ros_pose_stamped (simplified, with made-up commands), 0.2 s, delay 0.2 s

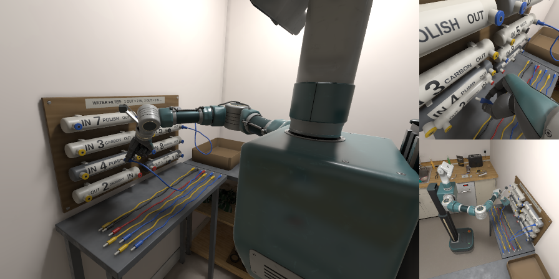R 682 -55 219, 34 44 -83, 53 -82 -21, 2, tips 16 35 125, 16 59 126, 6 45 63, -10 43 56, -22 41 51. Base. Camera 10 314 505, 58 -77 -27, -79 -61 5
pose: {position: {x: 0.6824, y: -0.0555, z: 0.2187}, orientation: {x: -0.926, y: -0.243, z: -0.228, w: 0.176}}
gripper: {position: 0.0015}
thumb: {thumb_x: 0.0155, thumb_y: 0.0354, thumb_z: 0.1247}
index: {index_x: 0.0156, index_y: 0.0586, index_z: 0.1260}
middle: {middle_x: 0.0064, middle_y: 0.0452, middle_z: 0.0625}
ring: {ring_x: -0.0098, ring_y: 0.0426, ring_z: 0.0561}
little: {little_x: -0.0219, little_y: 0.0415, little_z: 0.0513}
base: {forward: 0.0000, left: 0.0000, turn_left: 0.000}

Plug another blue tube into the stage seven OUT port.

pose: {position: {x: 0.6818, y: -0.0940, z: 0.2772}, orientation: {x: -0.945, y: -0.151, z: -0.235, w: 0.168}}
gripper: {position: 0.0000}
thumb: {thumb_x: 0.0167, thumb_y: 0.0459, thumb_z: 0.1217}
index: {index_x: 0.0176, index_y: 0.0477, index_z: 0.1222}
middle: {middle_x: 0.0064, middle_y: 0.0452, middle_z: 0.0624}
ring: {ring_x: -0.0099, ring_y: 0.0426, ring_z: 0.0558}
little: {little_x: -0.0213, little_y: 0.0408, little_z: 0.0515}
base: {forward: 0.0000, left: -0.0001, turn_left: 0.000}
